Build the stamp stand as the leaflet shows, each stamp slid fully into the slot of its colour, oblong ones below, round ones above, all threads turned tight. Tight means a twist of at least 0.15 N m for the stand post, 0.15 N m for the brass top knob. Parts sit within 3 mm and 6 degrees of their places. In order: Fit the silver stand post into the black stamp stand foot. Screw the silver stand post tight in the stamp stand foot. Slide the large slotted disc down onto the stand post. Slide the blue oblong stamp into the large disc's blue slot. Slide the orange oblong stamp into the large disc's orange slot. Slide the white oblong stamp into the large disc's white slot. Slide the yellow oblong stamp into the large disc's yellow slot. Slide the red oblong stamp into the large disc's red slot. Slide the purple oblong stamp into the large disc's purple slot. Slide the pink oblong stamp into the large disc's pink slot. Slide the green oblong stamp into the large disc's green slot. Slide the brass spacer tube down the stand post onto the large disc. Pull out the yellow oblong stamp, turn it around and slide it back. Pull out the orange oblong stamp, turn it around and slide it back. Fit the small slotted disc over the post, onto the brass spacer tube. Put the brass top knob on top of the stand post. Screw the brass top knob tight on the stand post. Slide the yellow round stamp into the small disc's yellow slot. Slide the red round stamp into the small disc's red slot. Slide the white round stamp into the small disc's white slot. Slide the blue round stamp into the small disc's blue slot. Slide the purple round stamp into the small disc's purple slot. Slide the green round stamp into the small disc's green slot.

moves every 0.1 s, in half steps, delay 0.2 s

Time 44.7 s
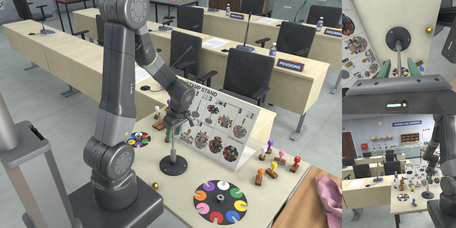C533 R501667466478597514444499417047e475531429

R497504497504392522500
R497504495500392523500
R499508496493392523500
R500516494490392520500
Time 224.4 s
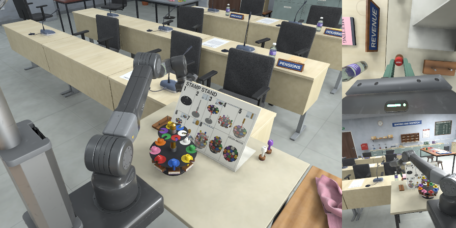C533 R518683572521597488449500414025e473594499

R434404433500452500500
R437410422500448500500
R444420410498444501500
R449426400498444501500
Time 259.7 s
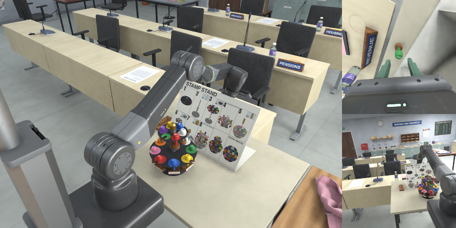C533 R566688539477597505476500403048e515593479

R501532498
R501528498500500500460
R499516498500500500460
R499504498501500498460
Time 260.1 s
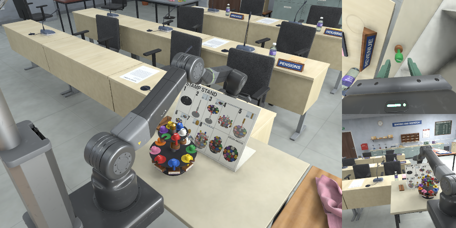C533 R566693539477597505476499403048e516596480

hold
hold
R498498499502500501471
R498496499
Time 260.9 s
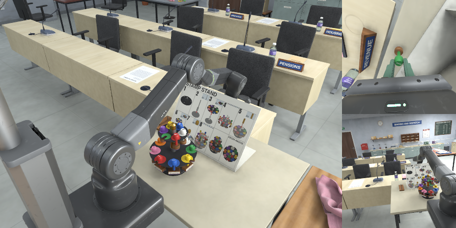C533 R565692539477597506476500403024e515594479

R499372498500490500500
R499366498498486501500
R495364495498482501500
R491366489500478500500
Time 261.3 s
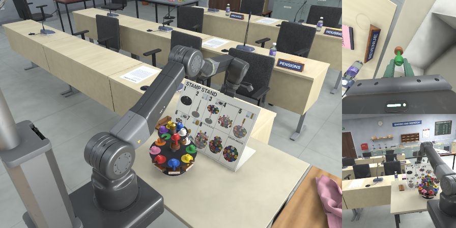C533 R566669539477597505481501402024e512583476

R480368476500478500500
R467374462500478500500
R451386445500478500500
R437402430499478502500
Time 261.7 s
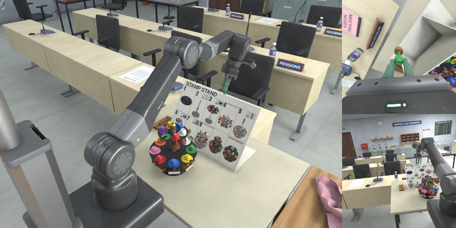C533 R563641535477597501496500400024e507571471

R426422417499478502500
R418440406498476501500
R414454401498476499500
R412462400498478499500
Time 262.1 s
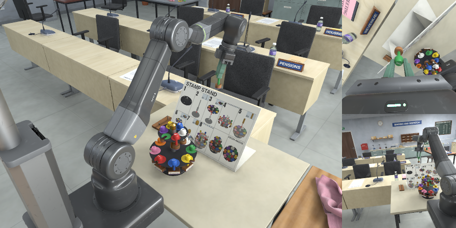C533 R549622520476597498513501401024e494550456

R412466400500478500500
R412466400499478502500
R410466398499478502500
R410466398498478499500
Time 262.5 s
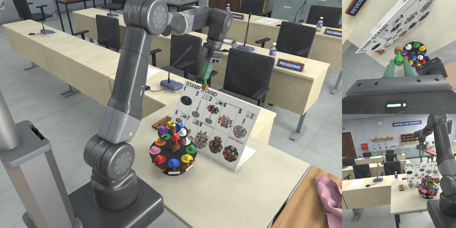C533 R531614499478597494529500404024e478534436

R412466398498476499500
R412468400498476501500
R410474398499478502500
R410484398499478502500
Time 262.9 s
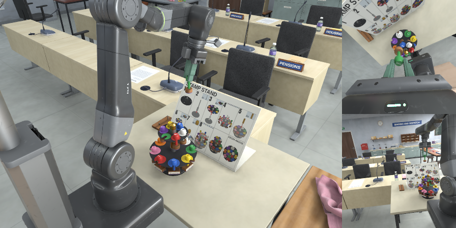C533 R512607478479597490545500411024e462526415

R413510403500478500500
R423542414498478499500
R440580431498478501500
R461610454499478502500
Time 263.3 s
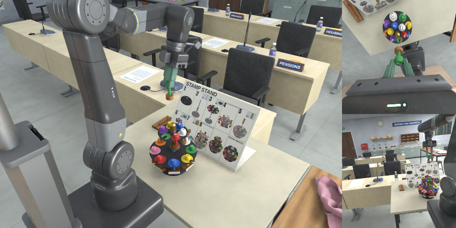C533 R494607457482597487559500419024e450525392

R479628478499482502500
R492632492500484500500
R499628498500488500500
R500616500502494499500
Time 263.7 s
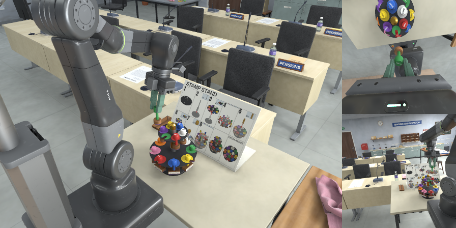C533 R486630449483597483570500429024e452525397

R500586500502498499500
R500554500
R500524500
R500506500
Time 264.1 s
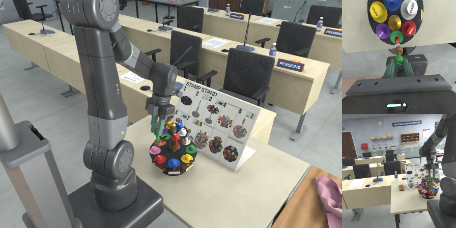C533 R486652449484597482573500432024e458526412

hold
hold
R508504508
R516508517
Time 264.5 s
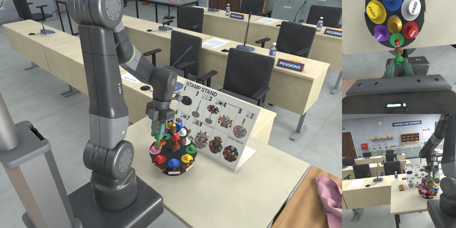C533 R486654449484597483573500432024e459526413

R523510523
R526510526
R526510526
R522510525
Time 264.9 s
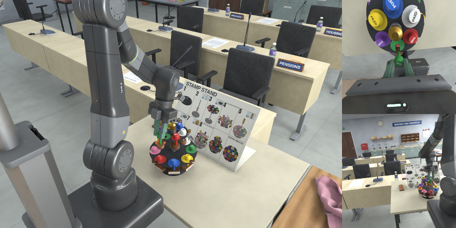C533 R489656452484597483573500432024e462527419

R514512516
R507514506500500500510
hold
hold
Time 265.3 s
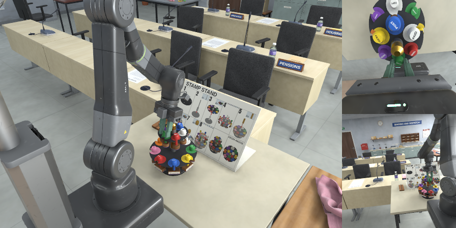C533 R493659457484597482573500432024e465529425

hold
hold
R500500500
hold
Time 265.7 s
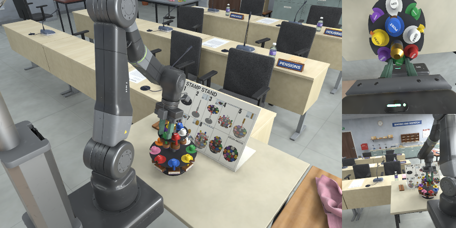C533 R494659457484597483573500432034e466529425

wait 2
R501486498
R499470498500500500540
R494448492500500500540
R486432484500500500540
R467430464500500500540
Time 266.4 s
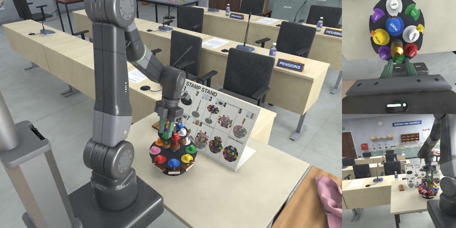C533 R493655457484597483573500432034e463527420

R451436447500500500540
R443444438
R446452441
R460466458
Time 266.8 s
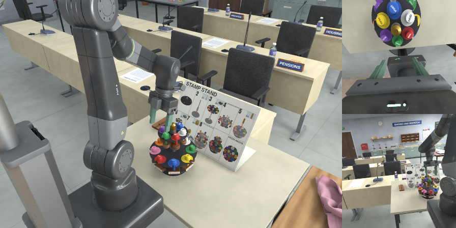C533 R486641449484597483573500432080e452525397

R476478475
R491490489
R497498497
hold
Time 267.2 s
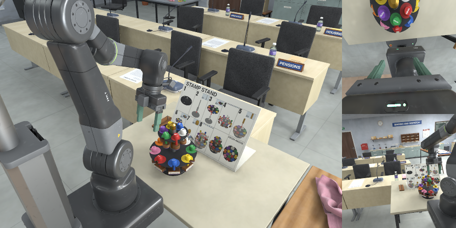C533 R478634441484597483573500432080e448526384

hold
hold
hold
hold
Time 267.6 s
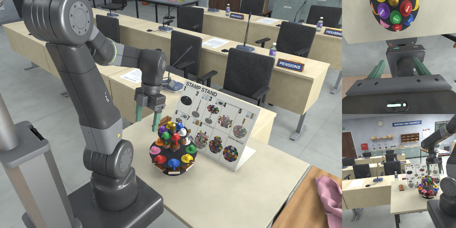C533 R478634440484597483573500432080e448526384

hold
hold
hold
hold
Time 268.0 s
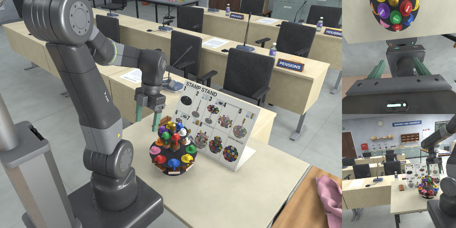C533 R478634440484597483573500432080e448526384

hold
hold
hold
hold
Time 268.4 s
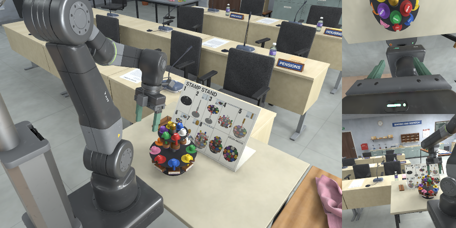C533 R478634440484597483573500432080e448526384

done
